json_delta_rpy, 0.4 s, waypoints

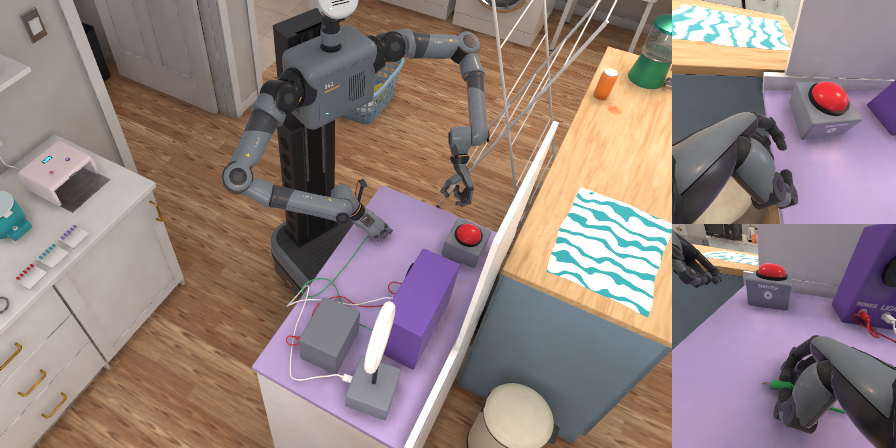R 435 -71 849, -14 44 -89, 98 16 -8, 0, tips 17 33 107, 25 55 108, 6 44 73, -13 40 65. L 523 170 913, 4 -71 -70, -84 -40 36, 16, tips 17 -24 108, 26 -69 109, 6 -44 75, -13 -40 67. Base. Camera 1330 -951 2421, -50 38 -78, 60 80 1

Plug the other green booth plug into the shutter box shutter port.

{"right": {"position": {"x": 0.2, "y": -0.7, "z": -2.0}, "thumb": {"thumb_x": 3.6, "thumb_y": 22.2, "thumb_z": -12.1}, "index": {"index_x": -2.0, "index_y": -18.8, "index_z": -14.5}, "middle": {"middle_x": 0.0, "middle_y": 0.0, "middle_z": -4.5}, "ring": {"ring_x": 0.0, "ring_y": 0.0, "ring_z": -3.9}}, "left": {"position": {"x": 0.4, "y": 0.0, "z": 0.1}, "grip": 0.17, "thumb": {"thumb_x": -0.3, "thumb_y": 0.1, "thumb_z": -0.3}, "index": {"index_x": 0.2, "index_y": -0.2, "index_z": 0.3}, "middle": {"middle_x": 0.0, "middle_y": 0.0, "middle_z": 0.3}, "ring": {"ring_x": -0.1, "ring_y": 0.0, "ring_z": 0.4}}}
